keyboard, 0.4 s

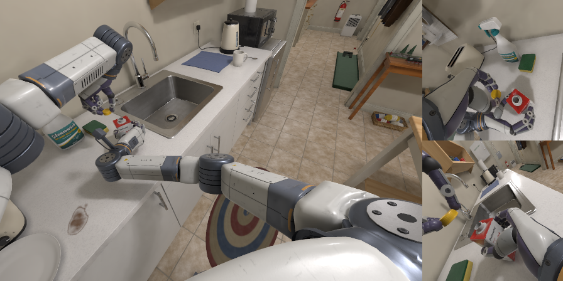R -347 461 498, -63 26 74, 76 0 65, 57, tips 15 7 124, 21 79 126, 4 79 125, -12 79 122, -27 75 109. L -362 344 464, -1 100 1, 96 0 30, 19, tips 16 -29 124, 24 -63 125, 6 -64 124, -10 -43 56, -22 -41 51. Base. Camera 1458, 0 73 68, 100 0 0

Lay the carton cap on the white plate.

R> r1 z18 index 0 5 0 middle 0 6 0 ring 0 6 0 little 0 9 -1 L> a24 r10 s84 q5 x15
